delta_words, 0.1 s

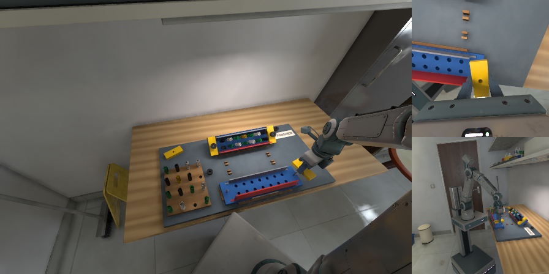R 400 561 302, 0 100 0, 89 0 45, 35. Base. Head 40 50. Camera 671, 0 77 64, 100 0 0

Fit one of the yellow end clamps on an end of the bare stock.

R left 10 up 2 near 1 cw 12 close 10
